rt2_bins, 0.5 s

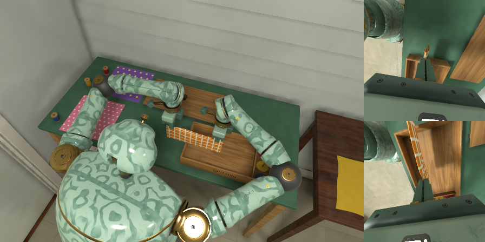R 496 -187 193, 0 1 -100, 99 12 0, 2. L 471 18 192, -1 1 -100, 99 12 -1, 2. Base. Camera -59 -264 1035, 54 24 -80, 44 -90 3

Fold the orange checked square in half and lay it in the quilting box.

0 123 41 122 127 129 130 255 122 40 122 128 127 130 255 128 128 128
